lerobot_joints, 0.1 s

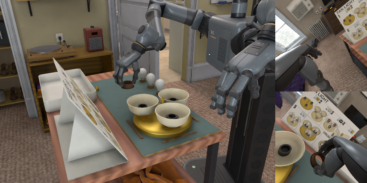R joints 103 46 -97 114 59 -55 82, 560 77 143, 5 2 -100, 92 39 6, 44, tips 17 17 123, 26 78 125, 6 77 124, -13 42 56. L joints -23 67 64 121 75 -101 21, 351 571 277, 0 0 -100, -94 -35 0, 96, tips 17 13 122, 29 -106 123, 6 -107 125, -18 -107 121. Torso joints 575. Camera 630 1012 518, -11 -90 -41, -99 13 -3
{"right_j1.pos": 103.5, "right_j2.pos": 46.3, "right_j3.pos": -96.7, "right_j4.pos": 114.4, "right_j5.pos": 58.9, "right_j6.pos": -54.6, "right_j7.pos": 82.3, "right_grip.pos": 46, "right_thumb_x.pos": 16.6, "right_thumb_y.pos": 17.2, "right_thumb_z.pos": 123.3, "right_index_x.pos": 26.4, "right_index_y.pos": 77.8, "right_index_z.pos": 124.7, "right_middle_x.pos": 5.6, "right_middle_y.pos": 77.3, "right_middle_z.pos": 124.3, "right_ring_x.pos": -13.5, "right_ring_y.pos": 42.0, "right_ring_z.pos": 56.3, "left_j1.pos": -23.2, "left_j2.pos": 67.0, "left_j3.pos": 64.3, "left_j4.pos": 120.8, "left_j5.pos": 74.6, "left_j6.pos": -100.9, "left_j7.pos": 20.7, "left_grip.pos": 100, "left_thumb_x.pos": 16.9, "left_thumb_y.pos": 12.7, "left_thumb_z.pos": 122.0, "left_index_x.pos": 29.1, "left_index_y.pos": -106.0, "left_index_z.pos": 123.5, "left_middle_x.pos": 5.6, "left_middle_y.pos": -106.9, "left_middle_z.pos": 124.6, "left_ring_x.pos": -18.0, "left_ring_y.pos": -107.0, "left_ring_z.pos": 121.0, "t1.pos": 575.0}

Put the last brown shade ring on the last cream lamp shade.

{"right_j1.pos": 104.9, "right_j2.pos": 42.4, "right_j3.pos": -95.4, "right_j4.pos": 112.8, "right_j5.pos": 61.3, "right_j6.pos": -50.5, "right_j7.pos": 76.7, "right_grip.pos": 31, "right_thumb_x.pos": 18.1, "right_thumb_y.pos": 36.3, "right_thumb_z.pos": 119.4, "right_index_x.pos": 25.5, "right_index_y.pos": 66.9, "right_index_z.pos": 122.6, "right_middle_x.pos": 5.6, "right_middle_y.pos": 67.4, "right_middle_z.pos": 121.9, "right_ring_x.pos": -13.4, "right_ring_y.pos": 42.1, "right_ring_z.pos": 56.2, "left_j1.pos": -23.2, "left_j2.pos": 67.1, "left_j3.pos": 64.4, "left_j4.pos": 120.7, "left_j5.pos": 74.7, "left_j6.pos": -101.0, "left_j7.pos": 20.7, "left_grip.pos": 100, "left_thumb_x.pos": 16.9, "left_thumb_y.pos": 12.7, "left_thumb_z.pos": 122.0, "left_index_x.pos": 29.1, "left_index_y.pos": -106.0, "left_index_z.pos": 123.5, "left_middle_x.pos": 5.6, "left_middle_y.pos": -106.9, "left_middle_z.pos": 124.6, "left_ring_x.pos": -18.0, "left_ring_y.pos": -107.0, "left_ring_z.pos": 121.0, "t1.pos": 573.9}
